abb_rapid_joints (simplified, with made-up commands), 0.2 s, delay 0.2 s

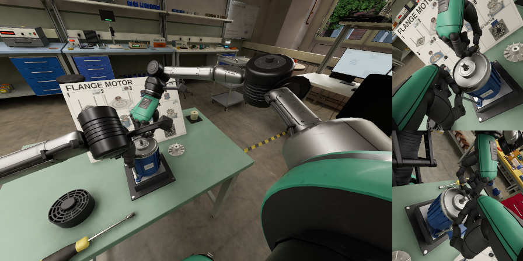R joints -67 146 67 70 145 -83 -96, 522 -130 162, -1 1 -100, -54 84 1, 0, tips 17 35 107, 19 56 108, 6 44 74, -10 40 66, -21 39 59. L joints 87 21 -79 117 45 -101 86, 437 -42 161, 1 1 -100, -100 1 -1, 0, tips 18 -36 107, 18 -57 108, 6 -43 74, -10 -40 66, -21 -39 59. Torso joints 230. Base. Head -33 32. Camera 136 -49 492, 62 -47 -63, -55 -83 8
T_ROB_R: MoveAbsJ [-67.2,146.5,66.6,69.7,144.8,-83.0,-96.2], v10, fine, tool0;
T_ROB_R: g_MoveTo 0.0;
T_ROB_R: Set_thumb [17.3,35.1,107.0];
T_ROB_R: Set_index [18.6,55.5,108.2];
T_ROB_R: Set_middle [6.3,43.7,74.0];
T_ROB_R: Set_ring [-10.0,40.2,65.8];
T_ROB_R: Set_little [-21.1,38.7,59.4];
T_ROB_L: MoveAbsJ [86.7,20.8,-79.2,117.2,45.2,-101.2,86.3], v10, fine, tool0;
T_ROB_L: g_MoveTo 0.0;
T_ROB_L: Set_thumb [17.6,-35.7,106.8];
T_ROB_L: Set_index [18.4,-56.6,108.5];
T_ROB_L: Set_middle [6.5,-43.0,74.3];
T_ROB_L: Set_ring [-10.3,-40.2,65.8];
T_ROB_L: Set_little [-21.3,-38.7,59.3];
Set_torso [230.5];
Set_base [0.0,0.0,0.0];
Set_head [-33.4,32.4];

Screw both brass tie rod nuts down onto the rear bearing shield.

T_ROB_R: MoveAbsJ [-62.1,138.2,62.3,83.0,142.5,-64.5,-73.8], v300, fine, tool0;
T_ROB_R: Set_thumb [18.3,40.8,103.4];
T_ROB_R: Set_index [19.7,49.6,104.5];
T_ROB_R: Set_middle [6.3,43.7,70.0];
T_ROB_R: Set_ring [-9.9,40.2,61.8];
T_ROB_R: Set_little [-20.0,38.7,56.4];
T_ROB_L: MoveAbsJ [85.5,28.4,-77.4,119.6,50.5,-84.7,62.3], v200, fine, tool0;
T_ROB_L: Set_thumb [17.7,-38.9,104.7];
T_ROB_L: Set_index [19.4,-52.6,105.5];
T_ROB_L: Set_middle [6.5,-43.5,70.1];
T_ROB_L: Set_ring [-10.3,-40.2,62.8];
T_ROB_L: Set_little [-20.3,-38.7,56.3];
